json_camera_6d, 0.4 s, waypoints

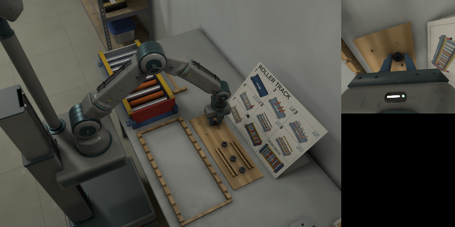R 213 42 1413, 0 61 79, 96 -21 16, 35. Base. Camera 1967, 0 -61 -79
{"arm": {"position": [0.213, 0.042, 1.413], "rotation": [-0.265, -0.764, 0.588, 0.964, -0.213, 0.158], "gripper": 0.035}, "base": [0.000, 0.000, 0.000]}

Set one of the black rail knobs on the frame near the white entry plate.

{"arm": {"position": [0.212, 0.039, 1.409], "rotation": [-0.265, -0.764, 0.588, 0.964, -0.213, 0.158], "gripper": 0.016}, "base": [0.000, 0.000, 0.000]}
